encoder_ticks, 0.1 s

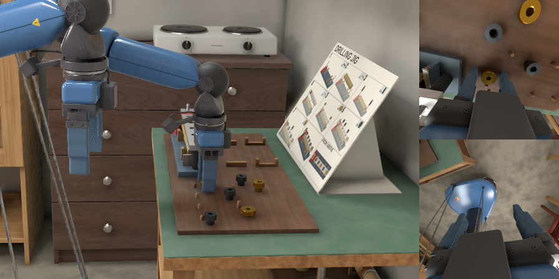R joints 6 -30 137 0 -107 -6, 244 -233 948, 0 0 -100, 0 -100 0, 94. L joints -12 2 77 0 -79 23, 427 139 765, 0 0 -100, 19 -98 0, 46. Torso joints 780. Base. Camera 445 -1202 1295, -1 95 -31, 100 2 4
2118,1706,3611,2048,827,1978,94,1906,2070,2929,2048,1144,2311,46,780,0,0,2048

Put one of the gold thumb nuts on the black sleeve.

2118,1707,3611,2048,826,1978,94,1906,2071,2928,2048,1146,2312,6,780,0,0,2048
